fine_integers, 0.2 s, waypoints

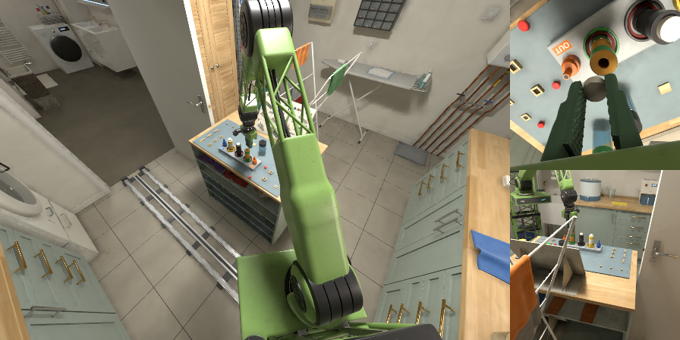R 845 106 999, 0 0 -100, 89 45 0, 22. Base. Head -8 50. Camera 16 184 1759, 64 -9 -77, -14 -99 0
84454,10597,99920,-16410,-26762,44,2206,0,0,0,-1387,8715

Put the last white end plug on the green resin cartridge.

84828,11237,100235,-16414,-26768,37,0,0,0,0,-1365,8718
